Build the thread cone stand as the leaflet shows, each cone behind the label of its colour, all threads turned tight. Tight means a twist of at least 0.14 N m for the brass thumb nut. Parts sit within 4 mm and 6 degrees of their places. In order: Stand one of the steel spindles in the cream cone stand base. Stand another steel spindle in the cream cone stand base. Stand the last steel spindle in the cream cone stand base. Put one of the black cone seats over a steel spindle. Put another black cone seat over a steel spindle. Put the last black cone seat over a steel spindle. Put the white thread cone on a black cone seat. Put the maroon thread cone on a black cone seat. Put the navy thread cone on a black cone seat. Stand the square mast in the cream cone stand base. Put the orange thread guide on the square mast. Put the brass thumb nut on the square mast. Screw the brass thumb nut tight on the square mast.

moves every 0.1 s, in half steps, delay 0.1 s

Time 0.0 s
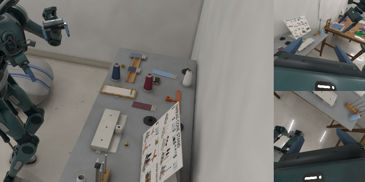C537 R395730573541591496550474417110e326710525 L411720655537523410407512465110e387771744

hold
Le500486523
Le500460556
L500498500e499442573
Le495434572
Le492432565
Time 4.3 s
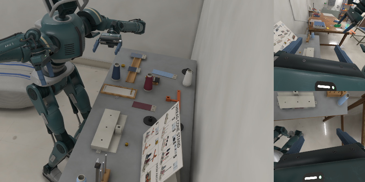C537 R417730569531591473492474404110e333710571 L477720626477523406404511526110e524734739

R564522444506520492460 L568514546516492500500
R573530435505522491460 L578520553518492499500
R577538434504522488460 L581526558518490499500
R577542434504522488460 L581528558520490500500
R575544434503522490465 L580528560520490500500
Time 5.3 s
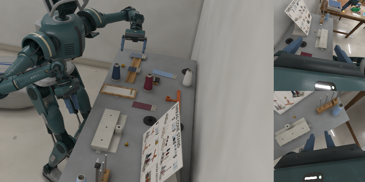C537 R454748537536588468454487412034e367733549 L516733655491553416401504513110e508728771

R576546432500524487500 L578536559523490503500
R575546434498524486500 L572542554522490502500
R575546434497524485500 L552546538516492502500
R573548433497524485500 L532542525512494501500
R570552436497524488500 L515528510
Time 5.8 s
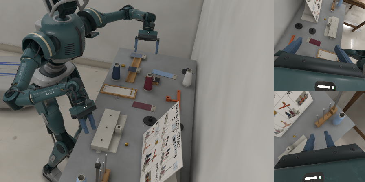C537 R474761520538584461434495425034e384745548 L535743670496568427400500505110e505727774

R565554439496524489500
R550550453496518489500 L500502500
R533544467496512492500
R516526482
R506510492 L500500500
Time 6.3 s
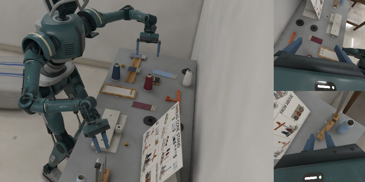C537 R489775506538579453422500438034e398751551 L537746671497570429400500504110e505728774

hold
hold
hold
R509524492
R517548485500502497500
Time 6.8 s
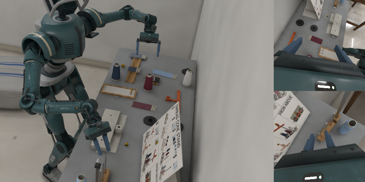C537 R490776505538579452421500438034e399752551 L537746671497570429400500504110e505728774

R517556485
R511544489
R506526492
R502510497
hold
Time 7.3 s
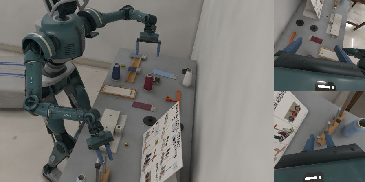C537 R493787501539578451421501439034e402755553 L537746671497570429400500504110e505728774

R500500500
hold
hold
R500500500500500500466
hold
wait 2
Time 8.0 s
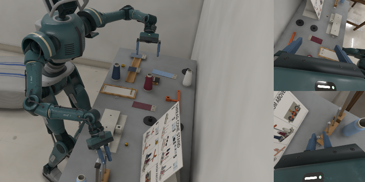C537 R493787501539578451421501439018e402756553 L537746671497570428400500504110e505728774

hold
hold
R500496500
R500476500
R500454503500498500500
R500442526500492500500
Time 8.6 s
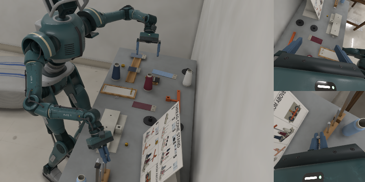C537 R493786501539578451421501439007e402755553 L537746671497570429400500504110e505728774

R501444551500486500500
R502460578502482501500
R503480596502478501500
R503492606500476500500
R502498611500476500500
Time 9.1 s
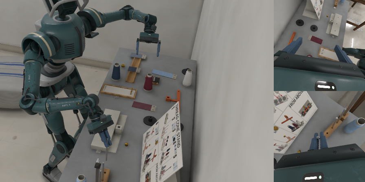C537 R494774517545578457430501429007e398753551 L537746671497570428400500504110e505728774

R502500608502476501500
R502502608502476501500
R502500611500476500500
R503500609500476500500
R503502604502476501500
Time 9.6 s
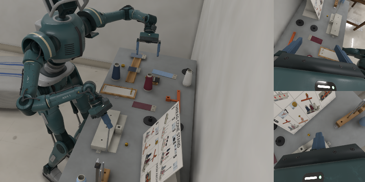C537 R494773546553578467447500415000e395755552 L537746671497570429400500504110e505728774

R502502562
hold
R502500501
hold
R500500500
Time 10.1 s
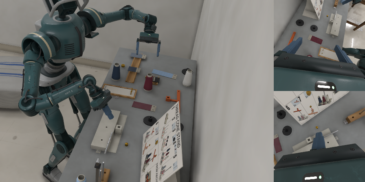C537 R494774560556579473456500410000e397756553 L537746671497570429400500504110e505728774

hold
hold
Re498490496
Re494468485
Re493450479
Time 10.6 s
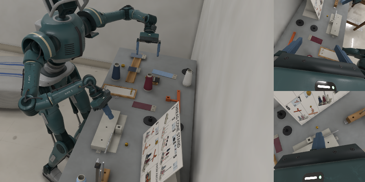C537 R494773560556579473456501410000e396756552 L537746671497570428400500504110e505728774

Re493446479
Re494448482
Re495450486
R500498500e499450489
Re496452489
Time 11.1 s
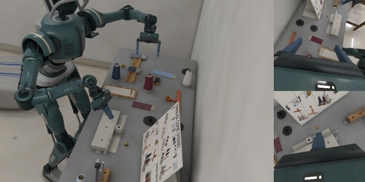C537 R494774560555579473456500410000e395742547 L537746671497570428400500504110e505728774

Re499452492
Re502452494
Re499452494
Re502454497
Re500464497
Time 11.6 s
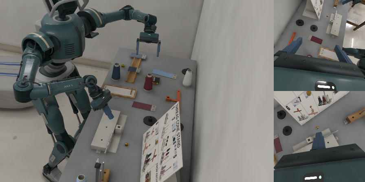C537 R494774560555579473456501410000e395729545 L537746671497570428400500504110e505728774

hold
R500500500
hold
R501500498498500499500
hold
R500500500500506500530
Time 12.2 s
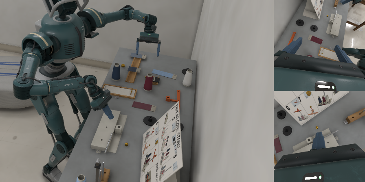C537 R494774560556579473456501410000e395725545 L537746671497570428400500504110e505728774

R500502497502520501500
R502506494500532500500
R502512494499536502500
R501514493500536503500
R501514493502536501500
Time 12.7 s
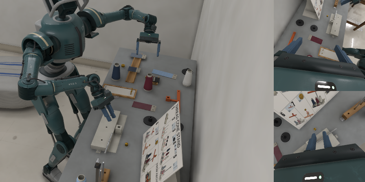C537 R494775559549579463439500421027e401726546 L537746671497570429400500504110e505728774

R499516494500536500500
R499518494500536500500e543502510
R499518494502536501500
R501516496502536501500
R500516497500536500500
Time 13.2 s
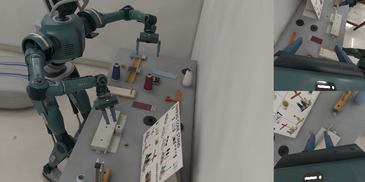C537 R494779558535580451418500443030e411727548 L537746671497570429400500504110e505728774

R497516498500536500500
R498516496503534500500
R500516497503534500500
R498516499502536501500
R497516498500536500500
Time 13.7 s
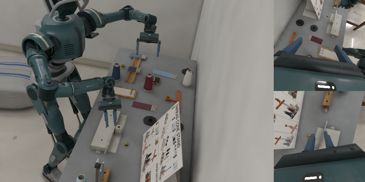C537 R494783556516581443404501473030e421731552 L537746671497570429400500504110e505728774

R497518498500536500500
R498524499503536500500
R498530499501532498500
R498538499500526500500
R498536499500518500500
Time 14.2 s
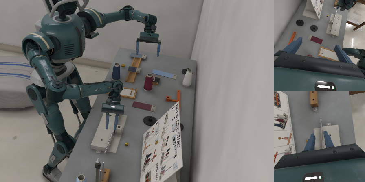C537 R493790556495582443401501510030e429735556 L537746671497570429400500504110e505728774

R500520500500510500500
R500506500
hold
hold
R499520502503498500500
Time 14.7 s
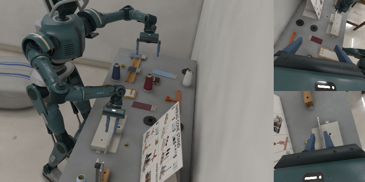C537 R493795556490582443402501519030e431738558 L537746671497570428400500504110e505728774

R499542504
R498554503
R500552503
R500542503
R500530500
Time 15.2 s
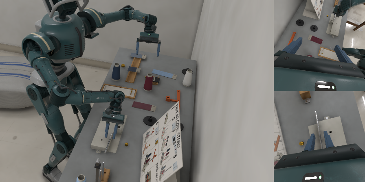C537 R493806557490582444402500518030e431743560 L537746671497570429400500504110e505728774

R498516499
R500506500
hold
R500506500
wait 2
R500504500501500498470
R500502500
hold
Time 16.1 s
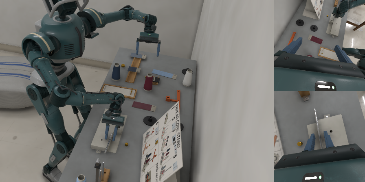C537 R493809557490582444402501518030e431745560 L537746671497570428400500504110e505728774

hold
hold
R501498498
R500478500e501482496
R500454500
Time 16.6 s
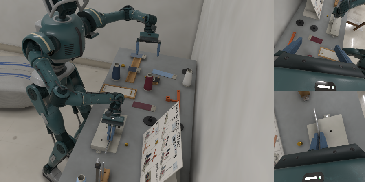C537 R493809557490582444402501519007e431745560 L537746671497570428400500504110e505728774

R498438506508506499500
R495438516518512496500
R494450531528518494500
R492464539533522490500
R493474545534524489500
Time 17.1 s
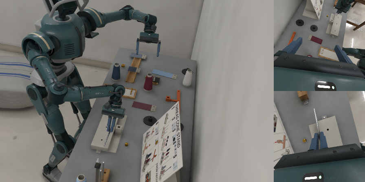C537 R492795560489589456403501526007e429739557 L537746671497570428400500504110e505728774

R493482545534526489500
R494484546535526487500
R496486548535524484500
R497484546532524482500
R497484546530524481500
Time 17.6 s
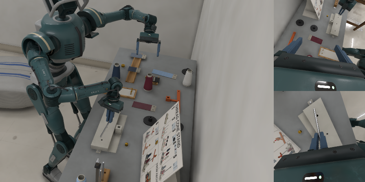C537 R490789573494599489412500548007e423741554 L537746671497570428400500504110e505728774

R498484544532524479500e460510486
R498484544530524478500
R500482543528524477500
R500482543528524477500
R500480543528524474500
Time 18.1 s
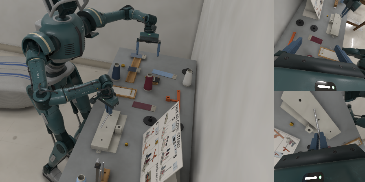C537 R490784585515598516426500567007e412744551 L537746671497570428400500504110e505728774

R501480541525524471500
R501480541523524470500
R502480540523524470500
R502484537522524469500
R500488536520526468500
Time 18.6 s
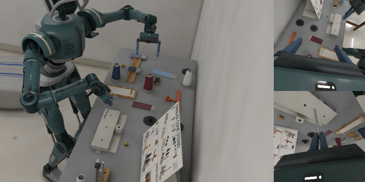C537 R490779596545584531443500582007e398749550 L537746671497570428400500504110e505728774

R500496536517526468500
R501506534516524467500
R500526526512518471500
R499540517509512479500
R499530507503508490500
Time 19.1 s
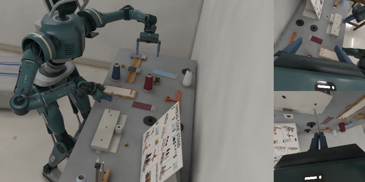C537 R490780605573562530462500593007e385756552 L537746671497570428400500504110e505728774

R500512503
R500502500500500500500
hold
hold
R500500500
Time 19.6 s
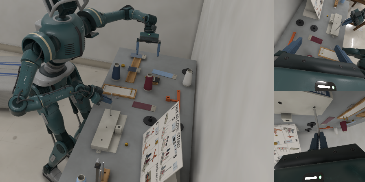C537 R490784606577557528465500594007e382759554 L537746671497570428400500504110e505728774

hold
R505502504
R506506505
R505510504
R502512501
R500512500
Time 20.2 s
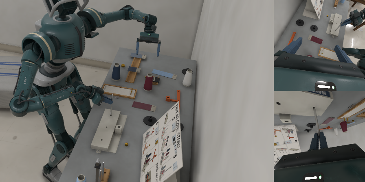C537 R491785607577558528465500594007e383761555 L537746671497570428400500504110e505728774

R500514500
R499520502
R500524500
R500520500
R500512500
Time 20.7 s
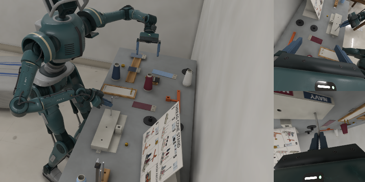C537 R491790607577558528466500594007e383762556 L537746671497570428400500504110e505728774

R499506502
hold
R500502500
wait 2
R500502500500500500527
hold
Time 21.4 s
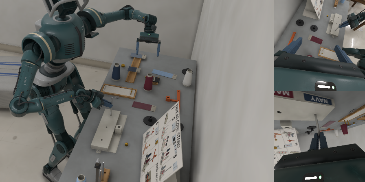C537 R491791607577557528465500594007e382763556 L537746671497570428400500504110e505728774

hold
hold
hold
R500500500
R492490497
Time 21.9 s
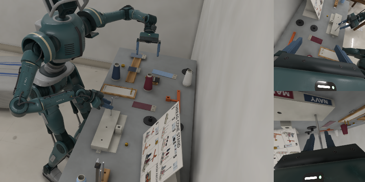C537 R491792607577557528465500594034e382763556 L537746671497570428400500504110e505728774

R478474493
R465450486500498503500
R462430480499494504500
R469436468493486512500
R483462446489476524500
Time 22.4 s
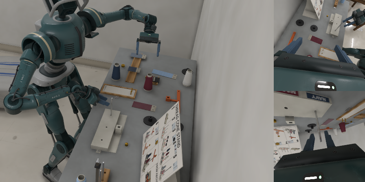C537 R484782604575559530464500593034e377754552 L537746671497570428400500504110e505728774

R496482431485468529500
R499492426484464530500
R498494422481462531500
R498496422477462530500
R498498418473462527500
